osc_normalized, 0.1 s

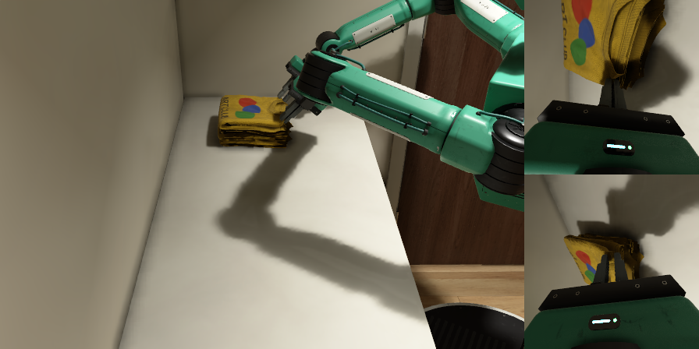R 782 -198 88, 52 40 -76, -65 -39 -65, 11. L 707 -70 91, 61 26 -75, -64 -40 -66, 3. Base. Camera 13 1252 862, 42 -72 -54, -87 -50 -1

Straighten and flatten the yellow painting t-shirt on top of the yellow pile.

[-0.009, -0.006, -0.005, -0.011, 0.025, -0.009, 0.57, -0.002, -0.003, -0.005, -0.020, 0.030, 0.000, 0.57, 0.000, 0.000, 0.000]
